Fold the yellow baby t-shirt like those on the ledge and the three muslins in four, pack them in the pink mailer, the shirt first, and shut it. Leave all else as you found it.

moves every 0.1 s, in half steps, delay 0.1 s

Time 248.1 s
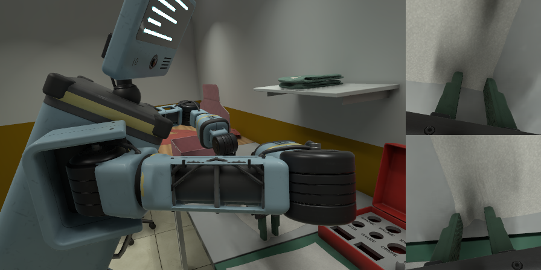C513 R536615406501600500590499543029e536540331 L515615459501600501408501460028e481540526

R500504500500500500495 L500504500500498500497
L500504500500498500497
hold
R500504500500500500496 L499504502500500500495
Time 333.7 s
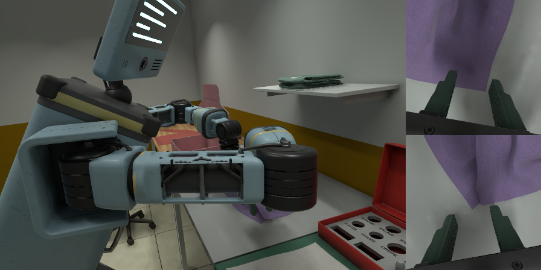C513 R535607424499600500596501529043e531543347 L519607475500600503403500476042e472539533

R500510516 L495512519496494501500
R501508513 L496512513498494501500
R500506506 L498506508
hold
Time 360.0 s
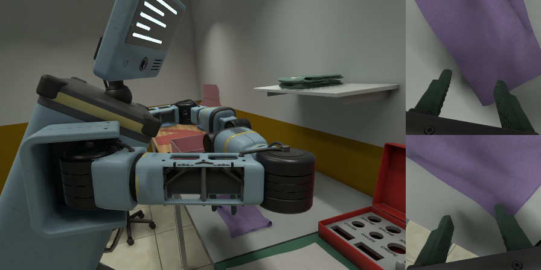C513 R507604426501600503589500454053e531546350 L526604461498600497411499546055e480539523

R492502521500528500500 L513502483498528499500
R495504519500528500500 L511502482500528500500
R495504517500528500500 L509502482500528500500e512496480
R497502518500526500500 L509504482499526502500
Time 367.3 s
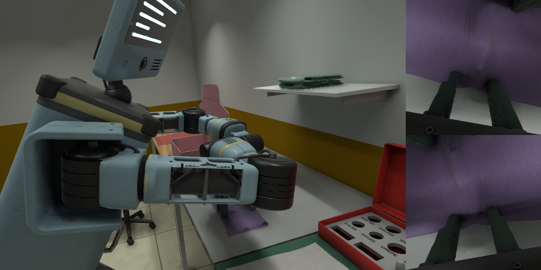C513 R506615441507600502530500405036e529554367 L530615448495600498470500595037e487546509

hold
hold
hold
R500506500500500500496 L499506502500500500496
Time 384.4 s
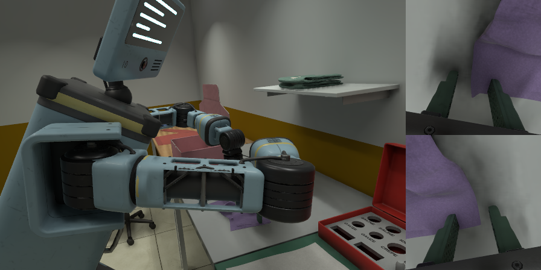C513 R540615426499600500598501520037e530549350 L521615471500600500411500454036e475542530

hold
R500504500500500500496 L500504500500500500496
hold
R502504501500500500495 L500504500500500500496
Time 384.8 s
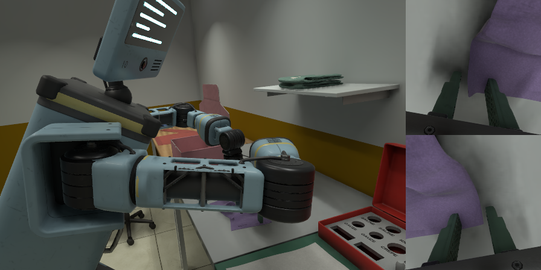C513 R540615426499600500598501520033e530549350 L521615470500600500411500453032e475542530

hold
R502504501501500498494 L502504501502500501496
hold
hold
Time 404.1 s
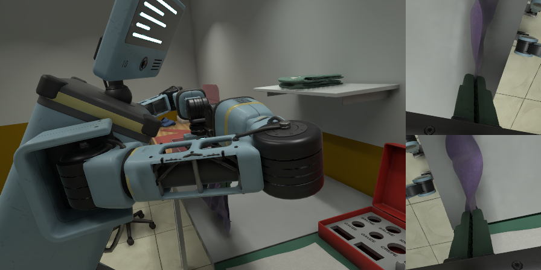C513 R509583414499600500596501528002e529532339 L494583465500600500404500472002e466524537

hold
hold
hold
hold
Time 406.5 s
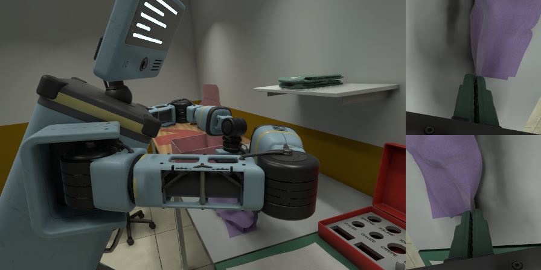C513 R531604420481598495594520528002e530546347 L516604472482598495406481472002e474538531

R525532507499500504500 L527530508498500506500
R523528508499500504500 L523528506499500504500
R519522505 L519524505499500502500
R515520504499500502500 L515518504498500501500
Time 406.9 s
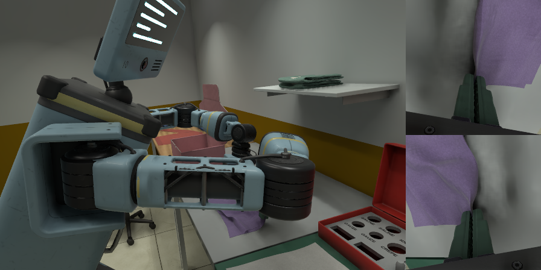C513 R537611422477597493593524527002e530549351 L522611473478597494407477472002e477543527

L510510503
L502504501500500500500
R500500500
hold
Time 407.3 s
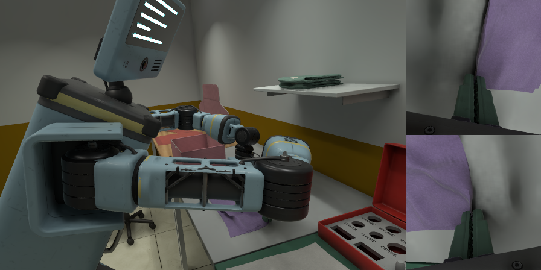C513 R539613423477597493593524528002e530550353 L524614474477597493407476473002e478545526

hold
hold
R506500502501500498510 L506500502501500496510
R510500503502500494518 L510502503502500494518
R510500503505500491500 L510500503502500492500e497490503
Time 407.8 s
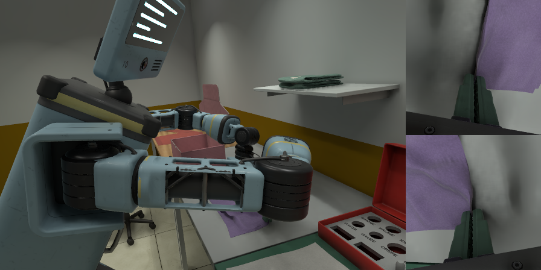C513 R539614423477597493593524527004e530550353 L524613474478597494407477472006e478545526

R510500503503500490508 L510498503503500490506e499488502
R508498502503500490500 L508496502503500490500
R503494503503500490500 L506496502503500490500
R504486501503500490500 L504486501503500488500
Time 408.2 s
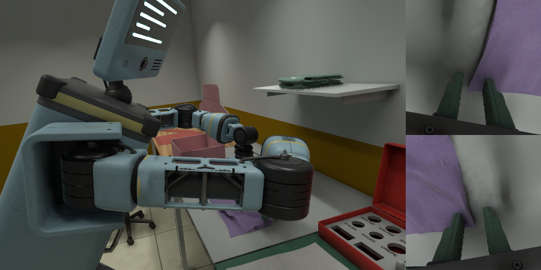C513 R541614423484599495594517528026e530550352 L526613475484599495405483472026e477543527

R502480501503500488500 L500480500503500488500
R501484498 L500486500502500492500
hold
L500500500
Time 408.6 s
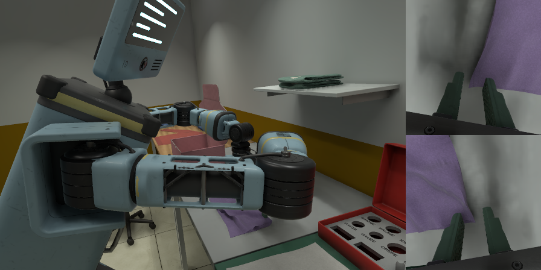C513 R541610423491600498595509528026e530548349 L526610475492600498404491472026e476541529

hold
R499500502500500500503
R498494501501500498500
R496488499501500496500
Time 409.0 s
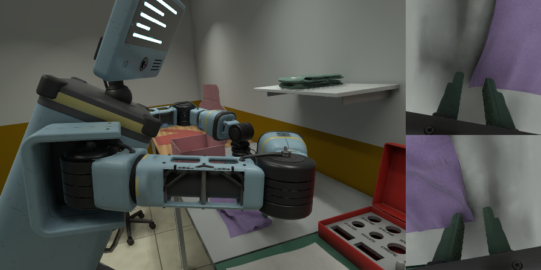C513 R541610424491600498595510528029e530548350 L526610475492600498404491472026e476541529

R491484495502500494500
R481488493502498494504
R464494486502498494500e498490477
R447500481502498494503e497492472
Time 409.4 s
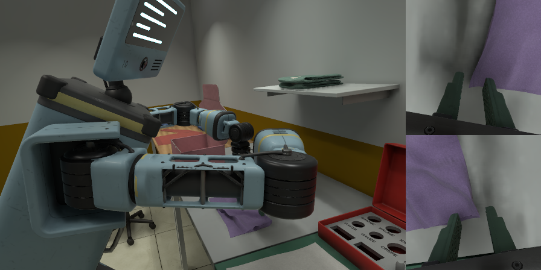C513 R539607423494600499596506529033e530546347 L526610475492600498404491472026e476541529

R438504477501496496500
R438506477501496496500
R447510481
R462512487501498498500
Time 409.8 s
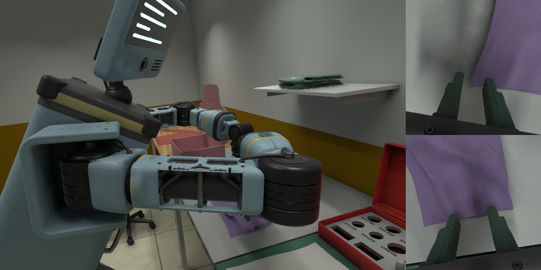C513 R527608418498600500595501531036e530546341 L526610475492600497404491472026e476541529

R475516491
R483516493
hold
R498502499
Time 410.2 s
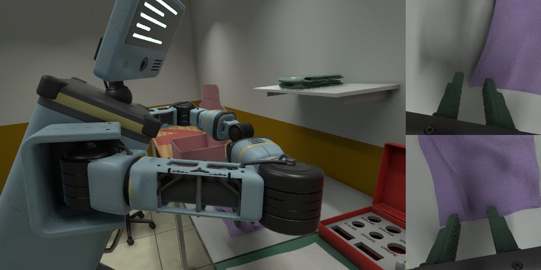C513 R521611416499600500595500532036e529548339 L526610475492600498404491472026e476541529

hold
hold
R500510500499502502500
R501520498499504502500
R501520498
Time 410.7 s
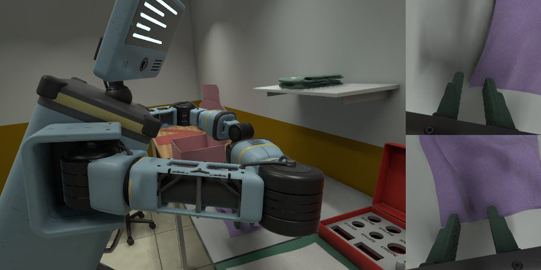C513 R520612416499600500595501531036e529548339 L526610475492600498404491472026e476541529

R500514500
hold
R500504500500500500496
R502504501
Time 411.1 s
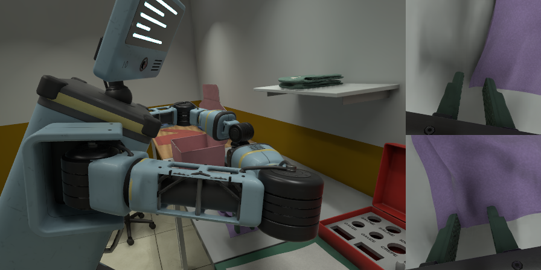C513 R520615416499600500595501530036e529550339 L526610475492600498404491472026e476541529

R504502501500500500495
R504502501500500500495
R504502501500500500493
hold
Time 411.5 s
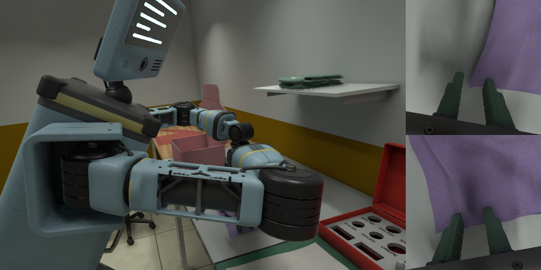C513 R521615416499600500595501530026e529550339 L526610475492600498404491472026e476541529

R502502501499500502497
R504502501
R504502501500500500496
R504502501
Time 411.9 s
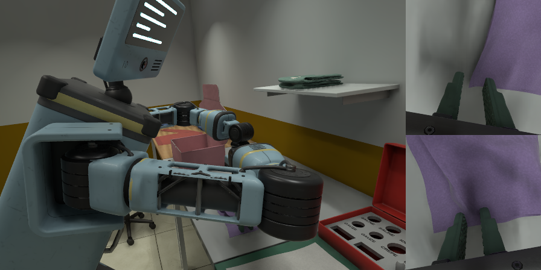C513 R522615416498600500595502530018e529550340 L526610475492600498404491472026e476541529

R504502501500500500496
hold
R504502501
hold
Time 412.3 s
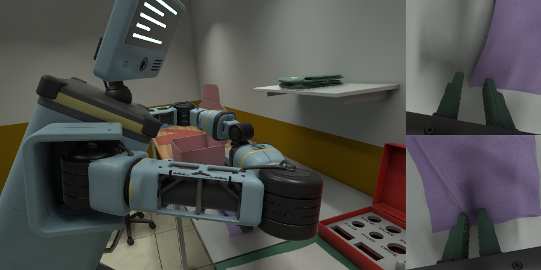C513 R522615416499600500595501530012e529550340 L526610475492600498404491472026e476541529

hold
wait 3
R499502498
R495502496
R491502495
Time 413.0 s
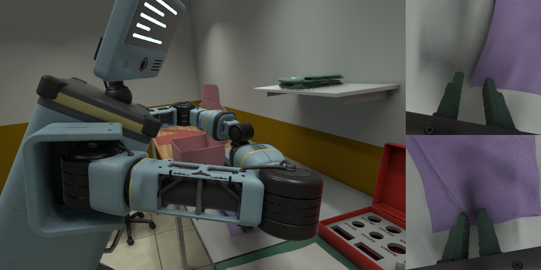C513 R522615416499600500595501530012e529550340 L526610475492600498404491472026e476541529

R489502495e500492500
R488502497e501494498
R488502497
R488502497
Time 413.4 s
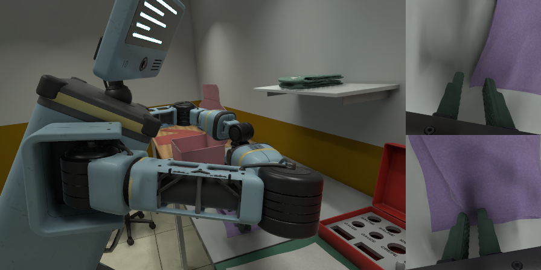C513 R520615416499600500595501530012e529549339 L526610475492600498404491472026e476541529

R492502498
R496502499
hold
hold
R498496499500498500500
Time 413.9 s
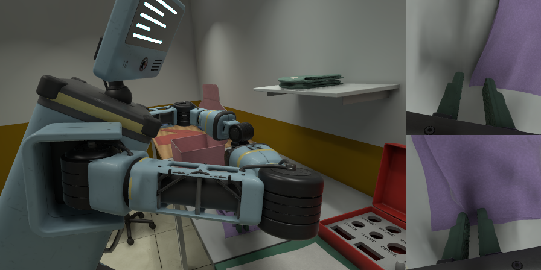C513 R519615415499600500595501530012e529549339 L526610475492600498404491472026e476541529

R498492499500496500512
R496488501501492498500
R493486504501488498515
R490490507501488498500
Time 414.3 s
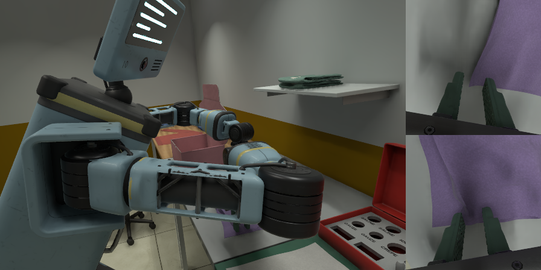C513 R518613415500600500594500534031e529549339 L526610475492600498404491472026e476541529

R490496507501490498500
R495500503500494500500
hold
R500500500500500500500
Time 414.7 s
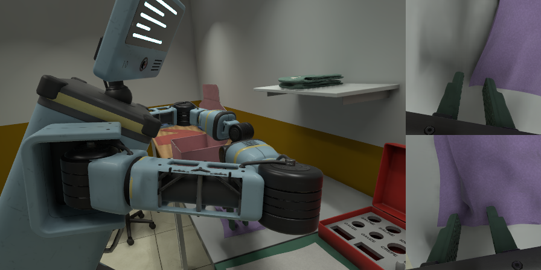C513 R517612416500600500592500540034e529548340 L526610475492600498404491472026e476541529

hold
R500502500500500500497
R499508502
R498514501
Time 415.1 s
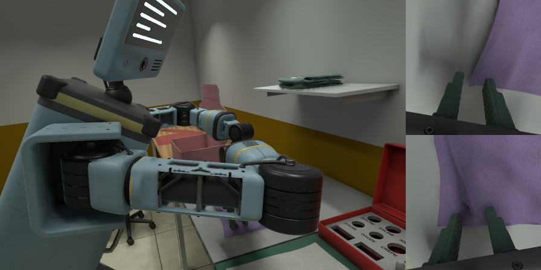C513 R517612416500600501592500540031e529548340 L526610475492600498404491472026e476541529

R496514501
R498510501500500500497
R499506502
R501502502500500500496
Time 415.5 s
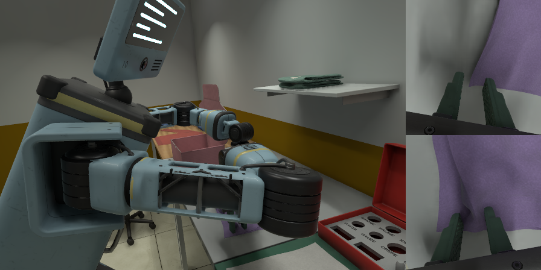C513 R516615417500600500592500540028e529550341 L526610475492600498404491472026e476541529

R502502501500500500494
R504502501500500500493
hold
R502500501500500500497
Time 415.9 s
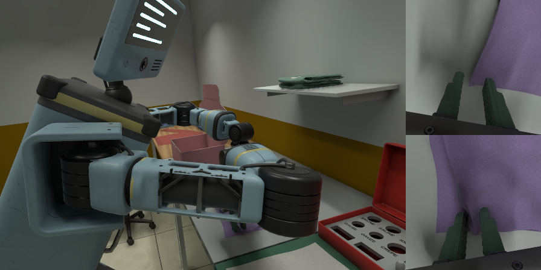C513 R517615417500600500592499540017e529550341 L526610475492600498404491472026e476541529

R502500501
R503502503500500500496
hold
hold
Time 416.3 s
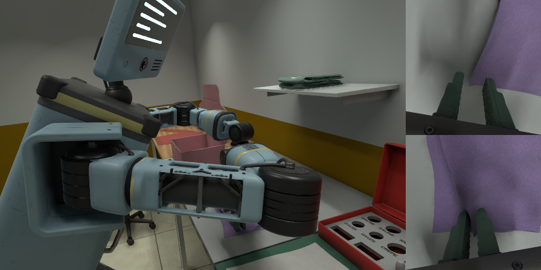C513 R517615417501600500592499540010e529550341 L526610475492600498404491472026e476541529

R502500501
hold
hold
hold
R500502500500500500495
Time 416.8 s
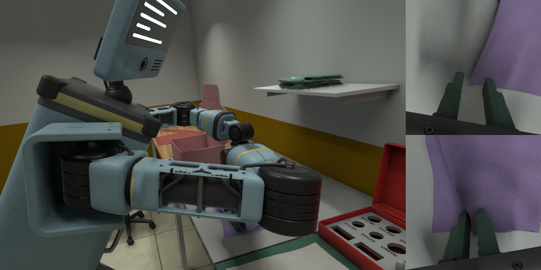C513 R517615417501600500592499540010e529550341 L526610475492600498404491472026e476541529

R500502500500500500495
hold
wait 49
R500496500
R498490499500502500500
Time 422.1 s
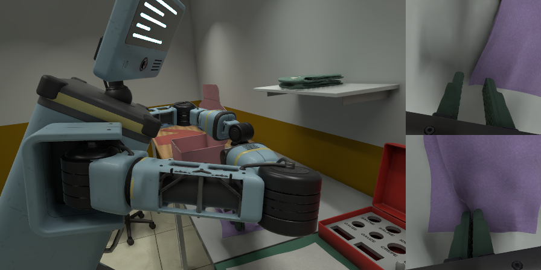C513 R517615417501600500592499540002e529550341 L526610475492600498404491472026e476541529

R498484499501504498500
R498484499501506498500
R495486496501508496500
R493490496501508496500
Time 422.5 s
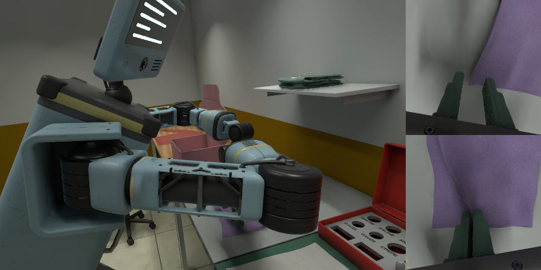C513 R517612417502600501593498537002e529548341 L526610475492600498404491472026e476541529

R487492496504510495500
R479494494504512493500
R475498493503514490500
R475500493503514490500
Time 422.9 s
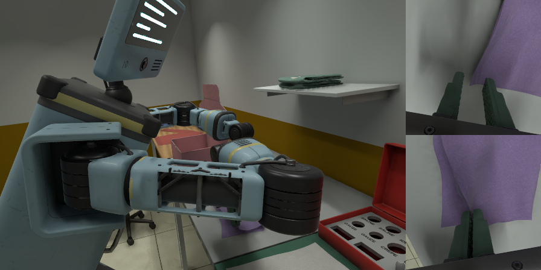C513 R513610416507600503595493529002e529548340 L526610475492600498404491472026e476541529

R479502494503512490500
R483506493505512491500e499500502
R487510496504510493500
R490512499504508493500
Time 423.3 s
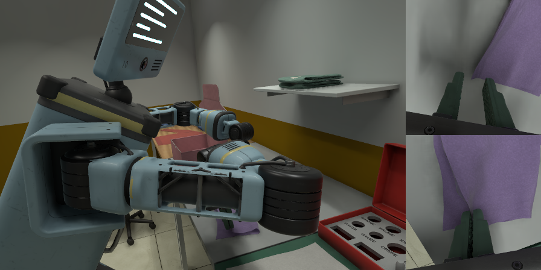C513 R509611415515599505597485519002e529549340 L526610475492600498404491472026e476541529

R492514500504506495500
R494512498502506494500
R498506499501504496500
R498502499
